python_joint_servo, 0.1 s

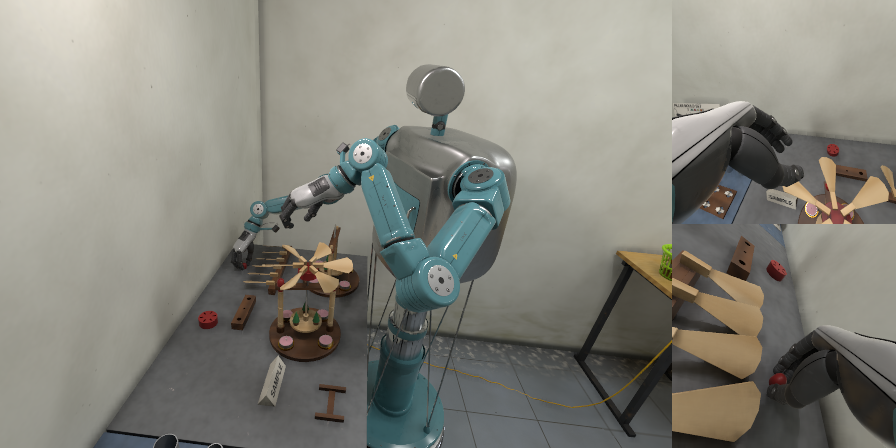R joints 41 22 -14 37 61 -53 -63, 564 -331 16, 0 0 -100, 79 61 0, 15, tips 15 30 125, 21 61 126, 4 59 125. L joints 61 35 -34 128 49 -104 83, 460 131 428, 11 -46 -88, -97 -24 0, 31, tips 15 -23 125, 22 -69 125, 4 -70 125. Torso joints 416. Base. Camera 628 854 784, -31 -84 -44, -95 31 7
right.servo_j([0.712, 0.388, -0.239, 0.652, 1.060, -0.916, -1.104])
right.gripper.move(0.015)
right.move_thumb(0.015, 0.030, 0.125)
right.move_index(0.021, 0.061, 0.126)
right.move_middle(0.004, 0.059, 0.125)
left.servo_j([1.070, 0.611, -0.586, 2.240, 0.862, -1.822, 1.445])
left.gripper.move(0.031)
left.move_thumb(0.015, -0.023, 0.125)
left.move_index(0.022, -0.069, 0.125)
left.move_middle(0.004, -0.070, 0.125)
torso.move(0.416)
base.move(0.000, 0.000, 0.000)

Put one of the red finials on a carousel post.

right.servo_j([0.712, 0.388, -0.239, 0.651, 1.060, -0.916, -1.105])
right.gripper.move(0.011)
right.move_thumb(0.015, 0.033, 0.124)
right.move_index(0.021, 0.058, 0.125)
right.move_middle(0.004, 0.057, 0.125)
left.gripper.move(0.032)
left.move_index(0.022, -0.070, 0.125)
